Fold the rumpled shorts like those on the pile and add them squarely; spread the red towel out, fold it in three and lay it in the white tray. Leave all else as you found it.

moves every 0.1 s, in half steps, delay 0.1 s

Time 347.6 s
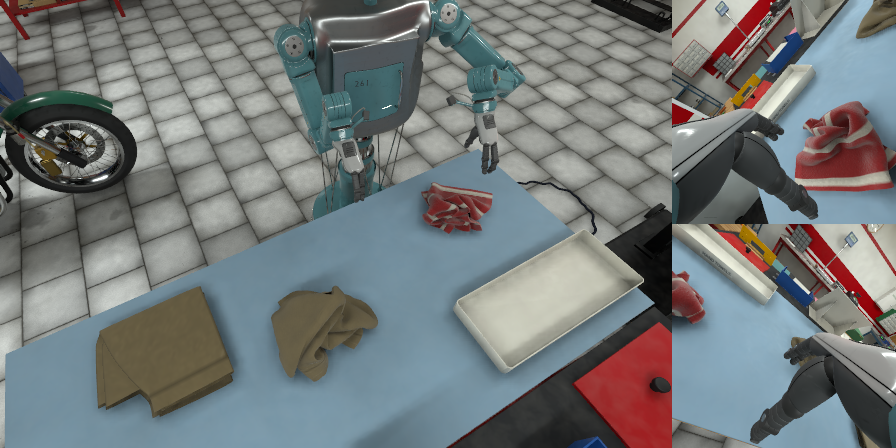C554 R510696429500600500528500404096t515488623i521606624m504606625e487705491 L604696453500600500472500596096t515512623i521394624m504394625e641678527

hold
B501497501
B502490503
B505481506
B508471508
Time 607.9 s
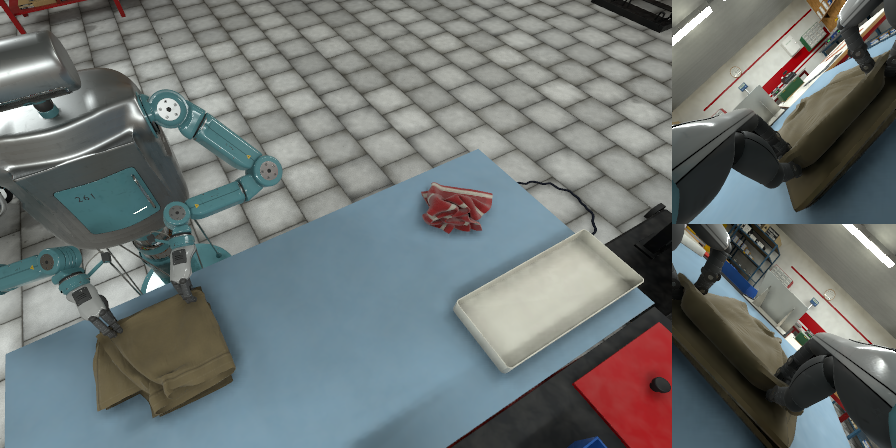C554 R355724333527589465554455429005t517529625i522549625m506549627e256709363 L397724354512590458476544587005t517471625i522450625m507452626e442698444

hold
R498502500502500502500t501533488m499488493 Lt501468489
R498500502t500522493i498493496m499498496 L498502502502500500500t500479494i498509496m497502497
Rt498499499i500514502m498518501 L498502504t498501499i500485502m497483500
Rt498483500i500529501m498530500 Lt498517500i500474501m499469500
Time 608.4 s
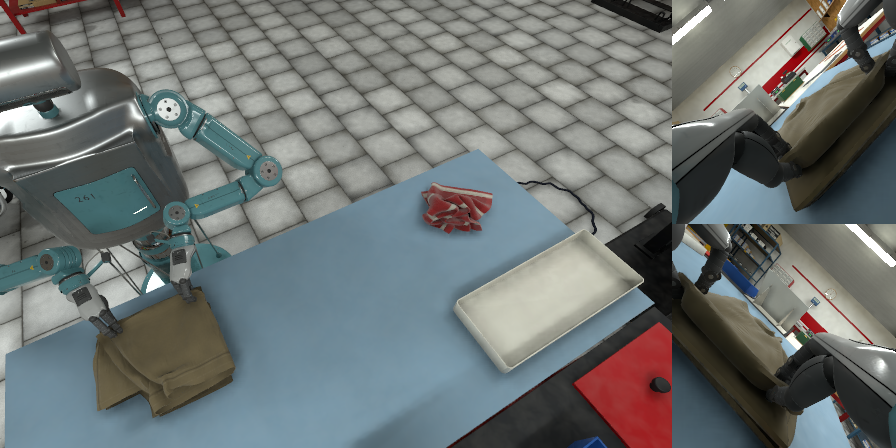C554 R354724333526590465555456429006t517530625i521551626m506551626e256709363 L397724354512590458476543587006t517470625i521449626m506450626e442698444

R498498500t498478500i500529499m499527500e501496492 L500500502502500500500t498521500i500470499m499473500
R500496500502500500500t499481500i499522498m500515498 L500498500t499521499i499474497m500483499
R500496502t500492499i500510498m500508498 L500500502t499516499i500487498m499492499
R500498502500500502500t500499500i500503500 Lt500513498i500497499
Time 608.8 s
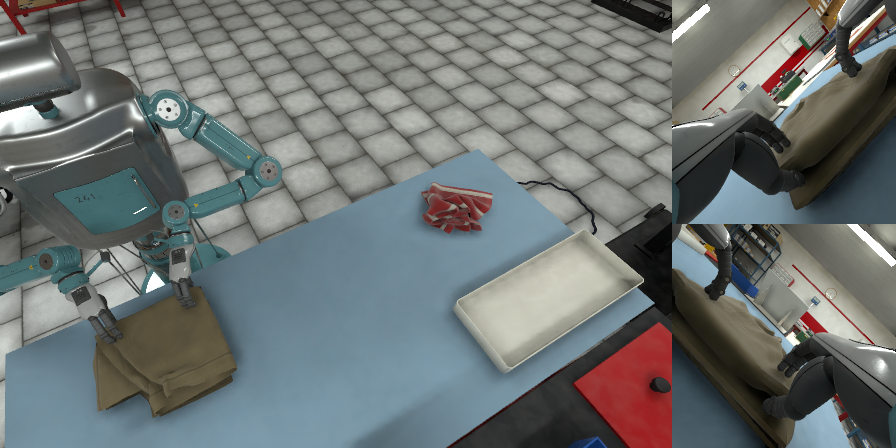C554 R354724333526590466555457428053t515511625i521581625m504578626e256709362 L397724355512590459476543587051t515485624i521417625m504421626e442698444

R500498502500500502500 L500500504t500510499i500502501
R500498500 L498502502502500500500m500499500
R500498502502500500500 L498500502
R498498502 Lt500503500i500501500
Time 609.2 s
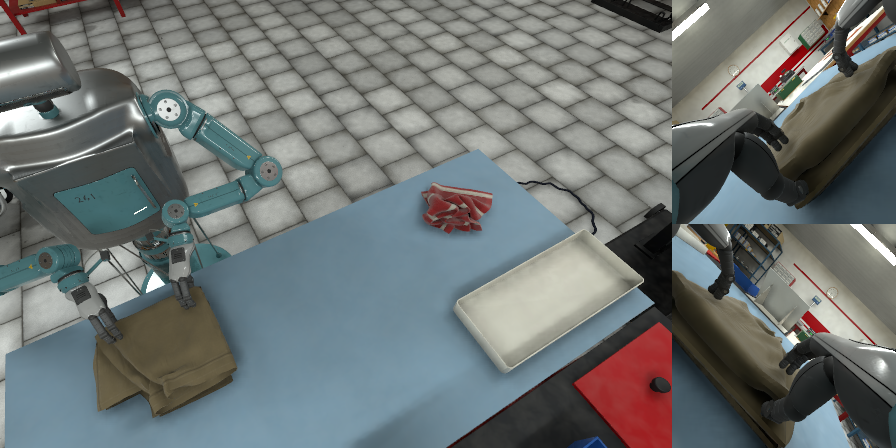C554 R354723333525591466555458428056t515511625i521582625m504582625e257709362 L397723355511591460476542588060t515493623i521417626m504418625e442698444

L500500502t500500501
R500498502 L500498502t500494501
R500498502502500502500 L500498502502500500500t500493501
R500498502 L500498500
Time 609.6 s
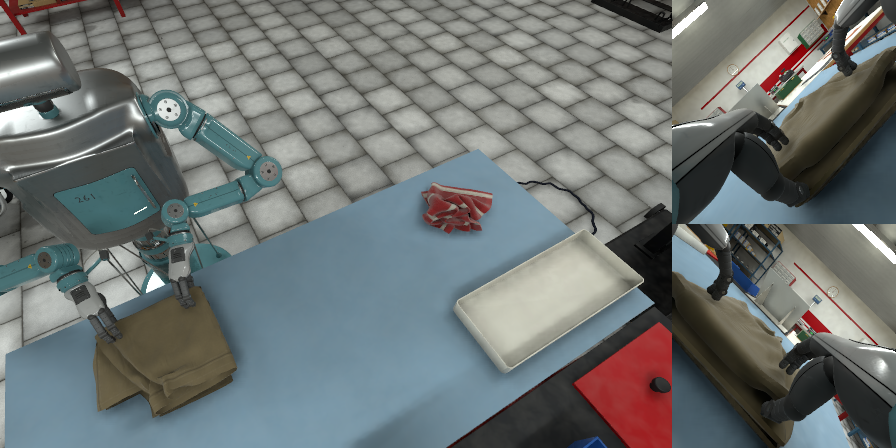C554 R354723334525591467555458428056t515512625i521582626m504582625e257709362 L397723356511591460476542588061t515494624i521418625m504418625e442698444

L500498500
R498498502 L498498502
R498496502
L498498502502498502500
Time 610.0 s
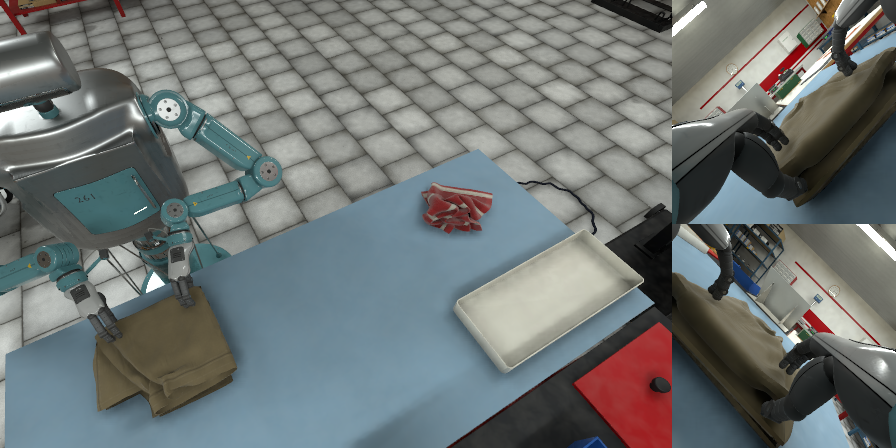C554 R354723334525591467556459428056t515512625i521582626m504582625e257709361 L396723356511591461476541588056t515489624i521418625m504418625e442698444

R500500500502500502500
L500498500500500500500
R500500500500500500500
hold
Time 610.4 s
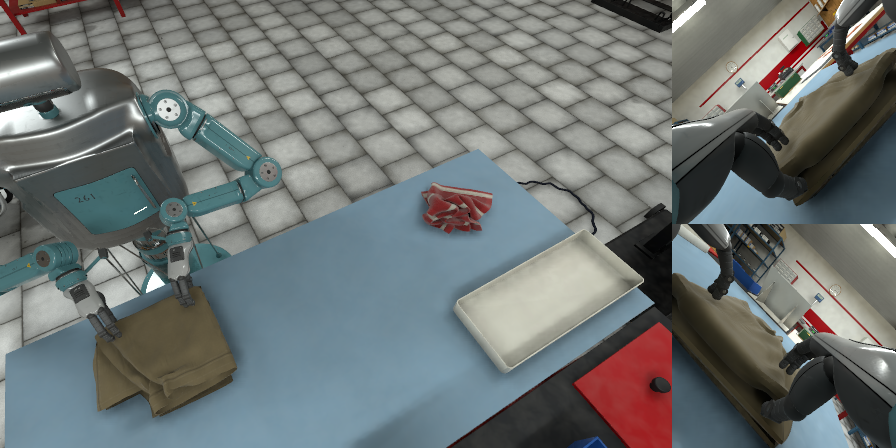C554 R353722334524592468556460427056t515512625i521582626m504582625e258709361 L396723356511592461475540588055t515489624i521418625m504418625e442699443

R500500500
hold
R500498500 L500498500
R500486502502500500500 L498488504502500500500
R500472504504500502500 L498472506506500502500
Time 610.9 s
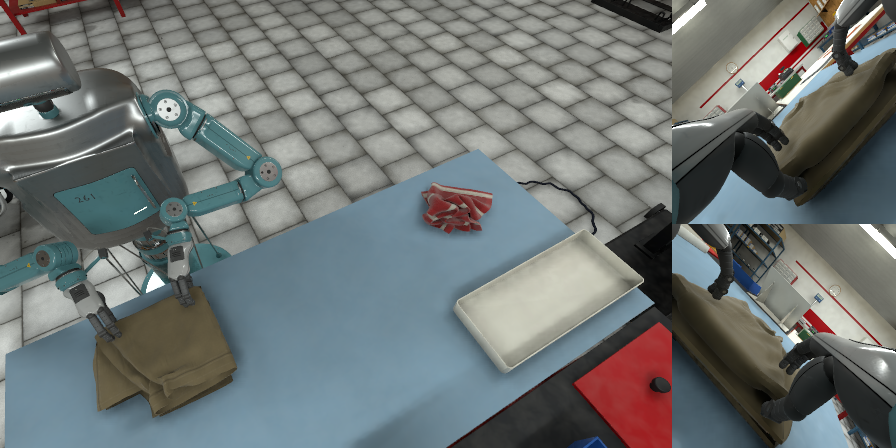C554 R353722334524592468556460427056t515512625i521582626m504582625e257709361 L396722356511592461476540588055t515489624i521418625m504418625e442698443

R500458506508500504500 L498458504508500502500e510482475
R498450504510500507500 L498446502510500503500
R500440496513500511500 L502440498516500505500
R503436490517500513500 L508436495522500507500
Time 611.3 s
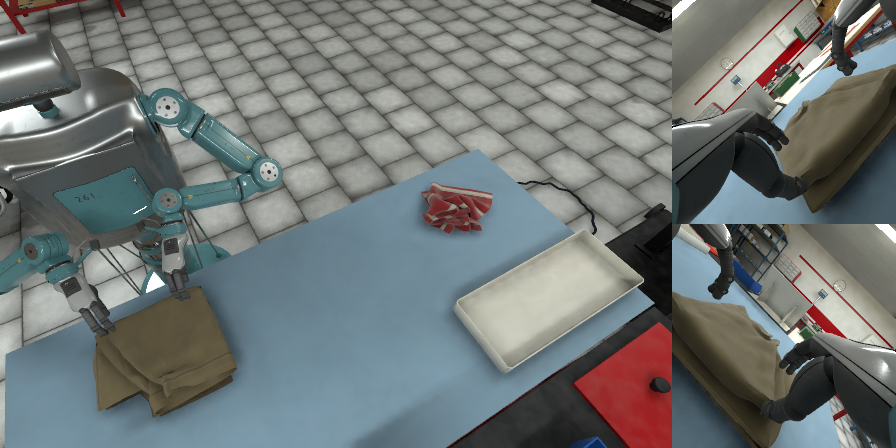C554 R353713335521594473557466425056t515512625i521582626m504582625e262708358 L396713357509594467475534591055t515489624i521418625m504418625e443695438

R503434482519500515500e568472444 L517434489524500507500
R502436474519500515500e566462442 L523434485524500506500
R502438464519500515500 L531438482524500506500
R503440458519500515500e552446445 L537440478524500506500
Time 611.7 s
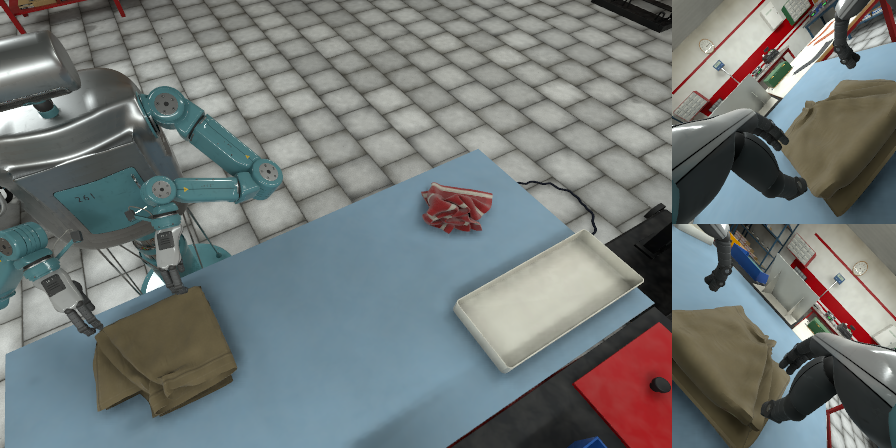C554 R353699331510599487560483422056t515512625i521582626m504582625e276702347 L399699356505599484474517595055t515489624i521418625m504418625e445688427

R503444454519498513500e530430440 L542444475522500507500
R503450454517500511500e512424441 L540452474520500507500e518444473
R503462458513500511500e503432454 L536464476516500505500e521442483
R502472466509500509500e498446468 L531472482512500503500e513456489
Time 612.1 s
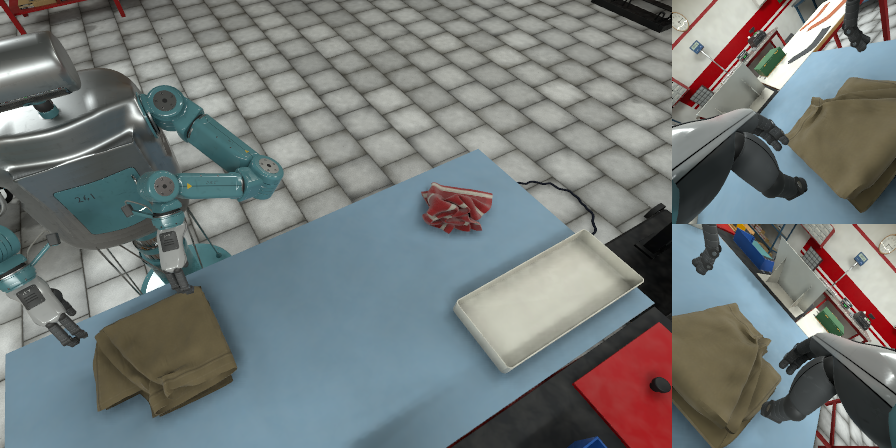C554 R353687321499600501561501421056t515512625i521582626m504582625e283685333 L409687350499600500473500596055t515489624i521418625m504418625e449675418

R501484482e497470484 L517484491
Re496490494 L504496496502500500500
hold
hold
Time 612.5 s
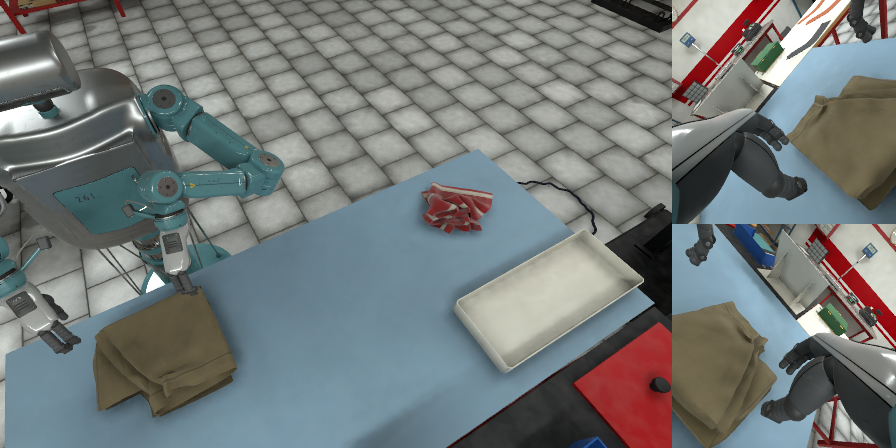C554 R353685319498600503561504421056t515512625i521582626m504582625e283681330 L411685349499600503473496596055t515489624i521418625m504418625e449672417

hold
L500500500 B500503500
B500508500
B500513500
B500518500
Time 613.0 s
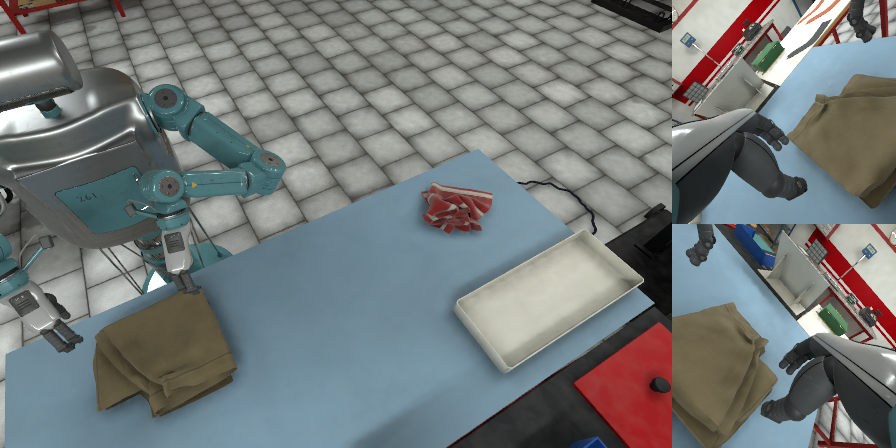C554 R356685321498600503561504421056t515512625i521582626m504582625e285681332 L413685351499600503473497596055t515489624i521418625m504418625e452672419

B500523500
B499528500
B499533500
B499538500
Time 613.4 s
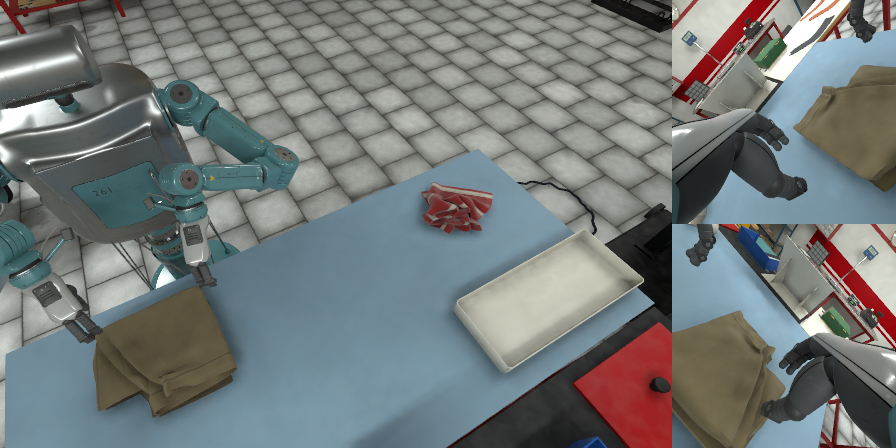C554 R365685325498600503561504421056t515512625i521582626m504582625e292681336 L422685355499600503473497596055t515489624i521418625m504418625e459672423

B500543500
L502500500 B500547500
B499550501
B499554501
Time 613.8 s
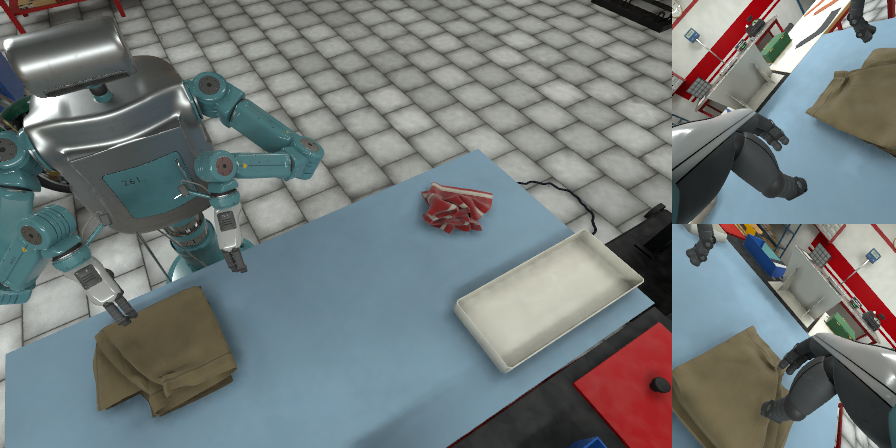C554 R382685334498600503561504421056t515512625i521582626m504582625e309681344 L439685364499600503473497596055t515489624i521418625m504418625e475672431

B499557500
B499561500
B499564500
B500566500
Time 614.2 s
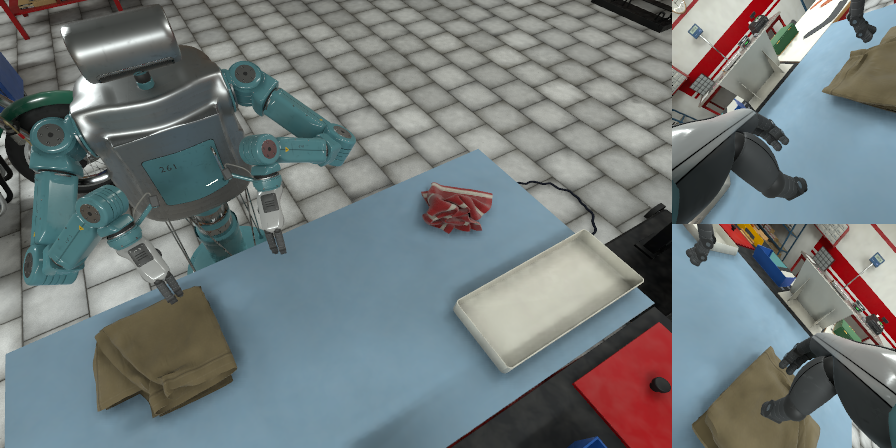C554 R408685349498600503561504421056t515512625i521582626m504582625e337681360 L465685379499600503473497596055t515489624i521418625m504418625e503672447

B500568500
B499570501
B499572501
B499573500
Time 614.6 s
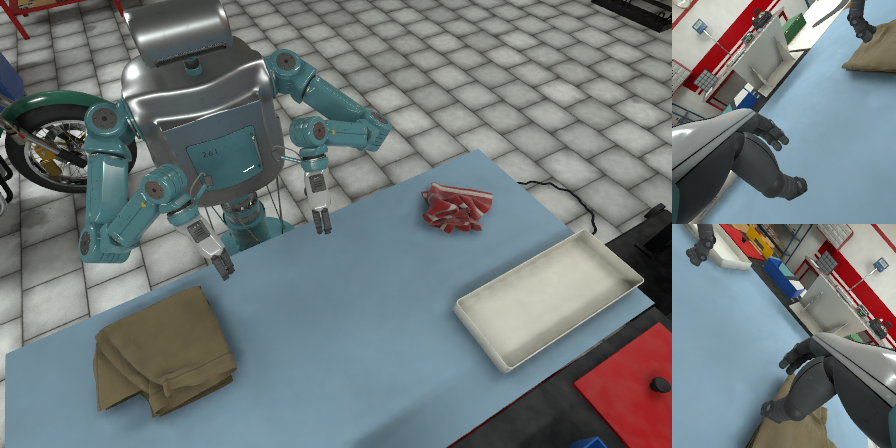C554 R431685361498600503562504421056t515512625i521582626m504582625e357681370 L489685391499600503473497596055t515489624i521418625m504418625e523672458

B499574500
B499574500
R500500500 B499574500
B499574500
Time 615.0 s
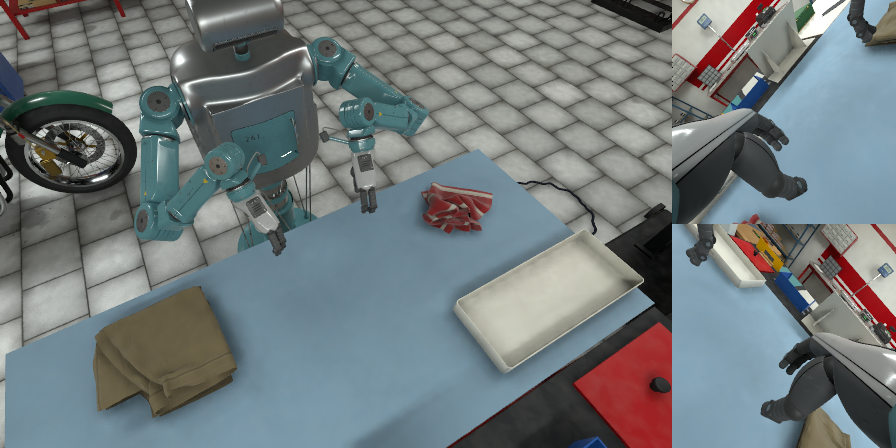C554 R463685379498600503562503421056t515512625i521582626m504582625e393681389 L521685409499600503473497596055t515489624i521418625m504418625e559672477

B499573501
B499572501
B499570500
B499568500
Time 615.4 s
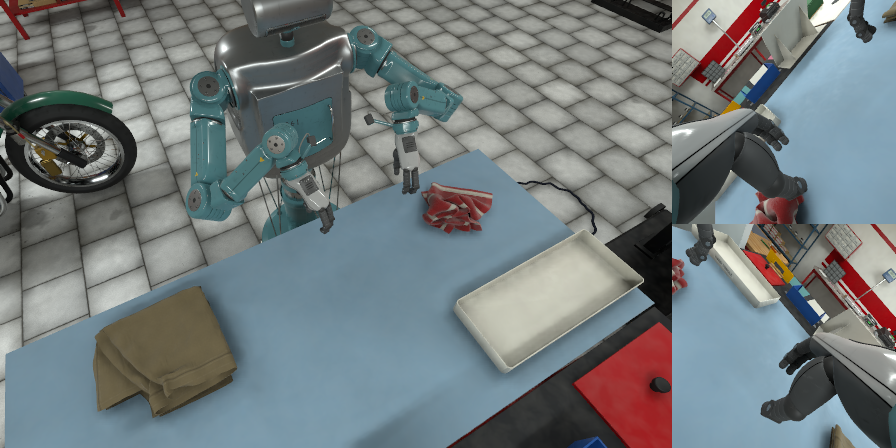C554 R492685394498600503562504421056t515512625i521582626m504582625e421681405 L549685424499600503473497596055t515489624i521418625m504418625e587672492

B499566500
B499564500
B499561500
B499557501
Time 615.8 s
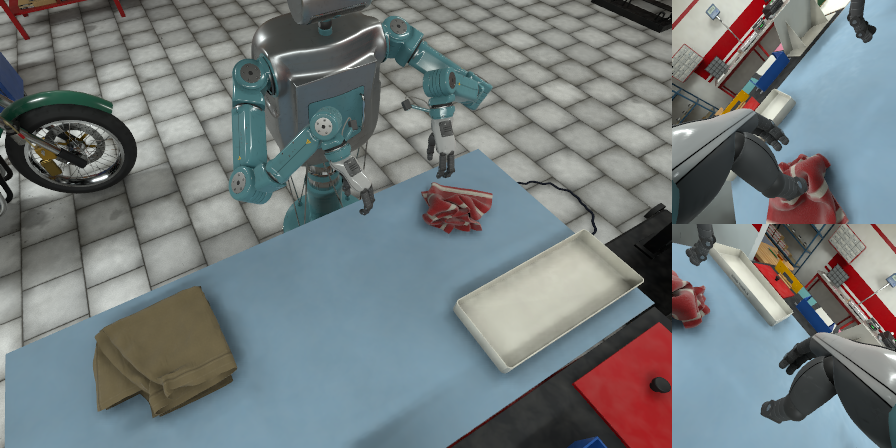C554 R516685407498600503562504421056t515512625i521582626m504582625e445681418 L574685438499600503473497596055t515489624i521418625m504418625e611672506

B500554501
B500550500
B499546500
B499542500
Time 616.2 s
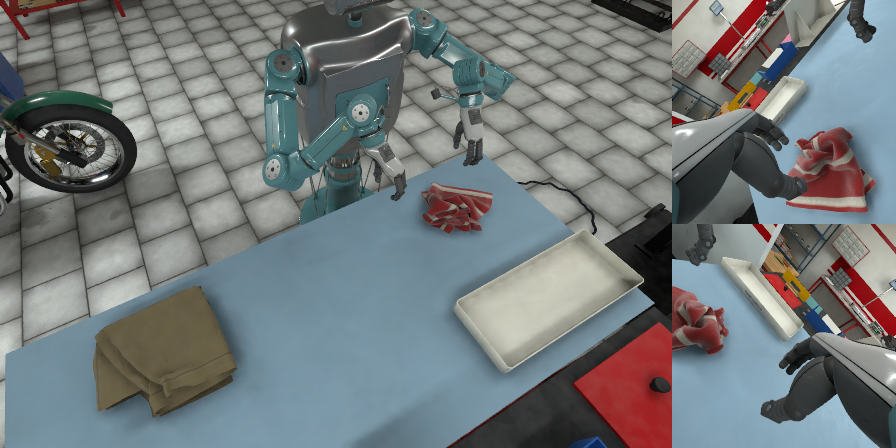C554 R534685417498600503562504421056t515512625i521582626m504582625e461681426 L591685447499600503473497596055t515489624i521418625m504418625e627672514

B500538500
B500533500
B500528500
B499523500
